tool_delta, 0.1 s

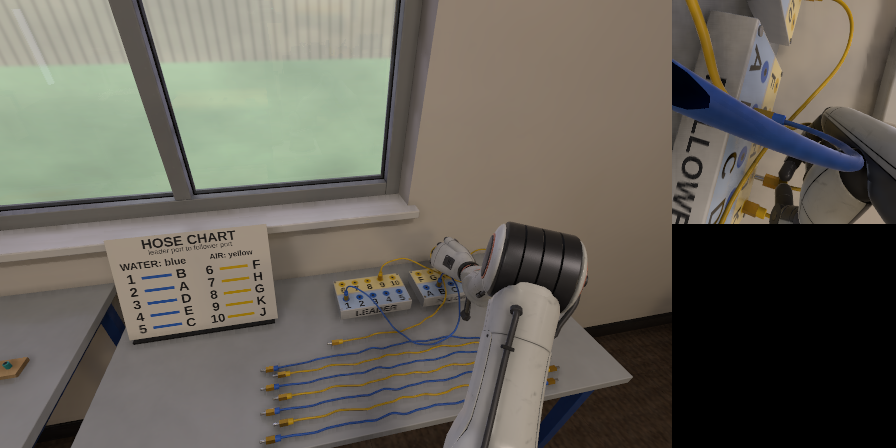R 414 690 809, 58 45 68, -76 -3 65, 0, tips 22 52 156, 26 78 159, 9 65 88, -14 62 79, -32 59 72. Base. Camera 774, 0 56 83, 100 0 0

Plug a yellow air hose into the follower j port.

R485500492500500500501t504517492i503484489m500500499r499501498l501500500 B500500500
